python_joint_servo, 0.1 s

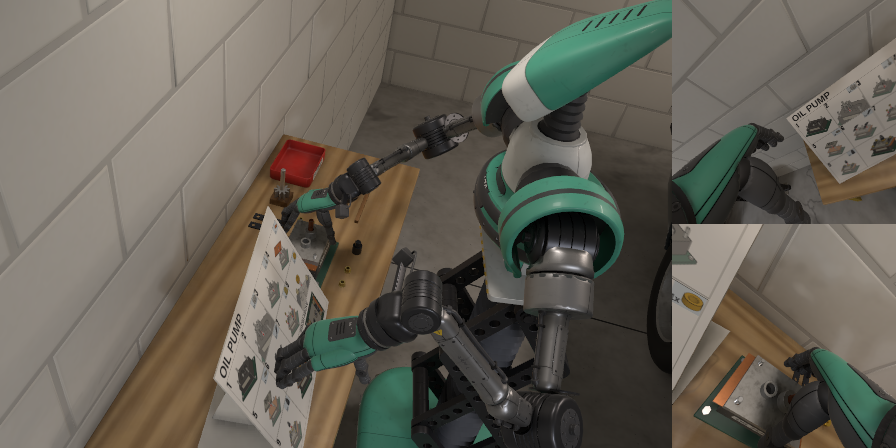R joints 33 33 -55 115 11 -90 68, 445 -89 91, 0 0 -100, 98 -18 0, 96, tips 15 -12 123, 21 104 125, 4 106 125, -13 107 121, -28 104 102. L joints 2 57 41 118 66 -101 4, 373 465 342, 0 0 -100, -100 0 0, 96, tips 15 12 123, 21 -106 124, 4 -106 125, -13 -107 122, -28 -104 102. Torso joints 369. Base. Camera 390 1023 1132, 0 -74 -67, -99 -9 11
right.servo_j([0.574, 0.577, -0.966, 2.008, 0.185, -1.567, 1.182])
right.gripper.move(0.096)
right.move_thumb(0.015, -0.012, 0.123)
right.move_index(0.021, 0.104, 0.125)
right.move_middle(0.004, 0.106, 0.125)
right.move_ring(-0.013, 0.107, 0.121)
right.move_little(-0.028, 0.104, 0.102)
left.servo_j([0.031, 0.989, 0.717, 2.053, 1.156, -1.767, 0.069])
left.gripper.move(0.096)
left.move_thumb(0.015, 0.012, 0.123)
left.move_index(0.021, -0.106, 0.124)
left.move_middle(0.004, -0.106, 0.125)
left.move_ring(-0.013, -0.107, 0.122)
left.move_little(-0.028, -0.104, 0.102)
torso.move(0.369)
base.move(0.000, 0.000, 0.000)

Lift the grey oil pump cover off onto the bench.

right.servo_j([0.559, 0.572, -0.976, 1.984, 0.163, -1.545, 1.195])
right.move_index(0.021, 0.105, 0.125)
right.move_middle(0.004, 0.106, 0.126)
right.move_ring(-0.012, 0.106, 0.121)
right.move_little(-0.028, 0.104, 0.103)
